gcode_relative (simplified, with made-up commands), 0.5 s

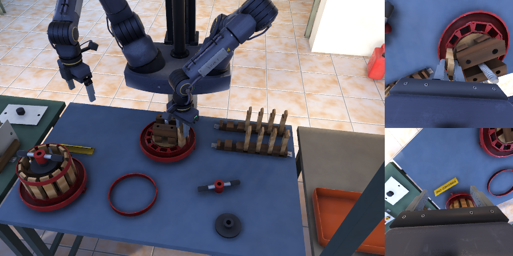R 393 -310 247, -1 0 -100, 56 83 0, 100. L 438 48 114, -1 1 -100, -58 -81 0, 17. Base. Camera 1242 119 931, -71 -3 -70, -5 100 0

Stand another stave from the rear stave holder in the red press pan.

T2 G91 G1 X-1.2 Y5.8 Z59.7 A0.1 B0.1 C4.8 S30.1
